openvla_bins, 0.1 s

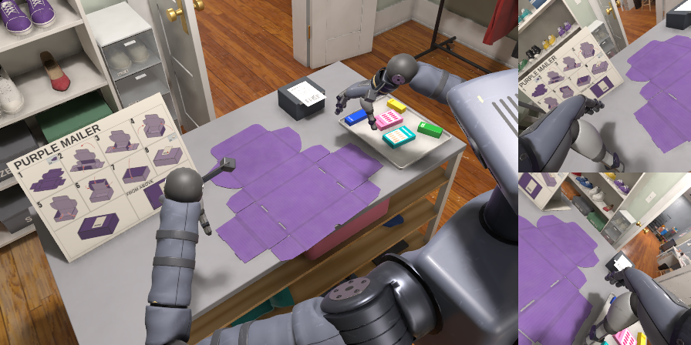R 273 -153 1264, 9 68 73, -73 -45 51, 96, tips 15 -12 123, 21 106 124, 4 106 125, -13 107 122, -28 104 102. L -146 97 1035, 19 68 70, 54 53 -66, 96, tips 15 12 123, 21 -106 124, 4 -106 125, -13 -107 122, -28 -104 102. Base. Camera 988, -8 -68 -73

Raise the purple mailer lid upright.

128 128 128 128 128 128 255 128 128 128 128 128 128 128 128 128 128 128 128 128 128 128 139 122 139 130 128 133 255 128 128 128 128 128 128 128 128 128 128 128 128 128 128 128 128 128 128
